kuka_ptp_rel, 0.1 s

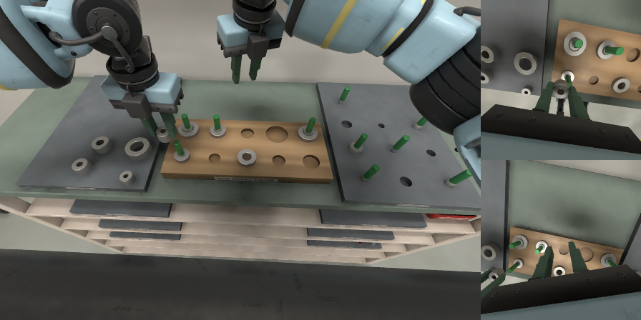R joints 119 6 -76 68 81 -95 37, 597 12 165, 16 9 -98, 41 -91 -2, 30. L joints 126 42 -92 111 -83 92 -114, 466 176 120, 1 0 -100, -6 -100 0, 29. Torso joints 405. Base. Head 3 56. Camera 185 3 438, 56 2 -83, 4 -100 0

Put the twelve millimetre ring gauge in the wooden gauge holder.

R: PTP_REL {A1 -0.18, A2 2.06, A3 0.05, A4 -0.67, A5 0.41, A6 -0.68, A7 -0.26}
L: PTP_REL {A1 0.01, A2 -3.44, A3 -0.40, A4 -1.31, A5 0.02, A6 -0.51, A7 0.55}
L: GRIP(0.3)
